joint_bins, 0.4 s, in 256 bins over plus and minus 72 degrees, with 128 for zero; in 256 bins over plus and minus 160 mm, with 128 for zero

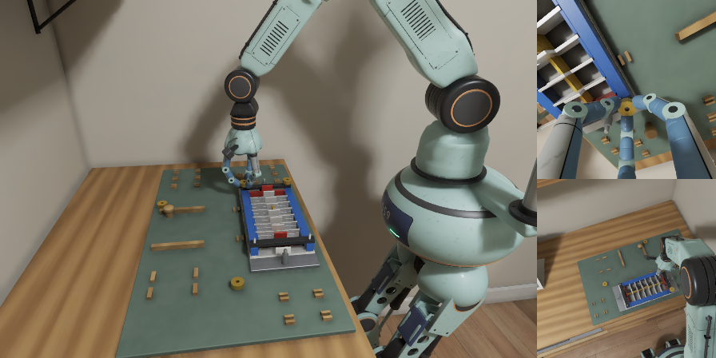R joints 13 31 108 2 36 44, 457 -110 925, 0 0 -100, 52 -85 0, 17, tips 0 -17 145, 15 8 146, -13 8 145. Torso joints 308. Base. Camera 524 690 1353, -14 -87 -47, -99 15 2

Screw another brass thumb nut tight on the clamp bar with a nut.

128 128 128 128 129 180 4 128 128 128 127 130 128 127 127 128 128 128 128 128
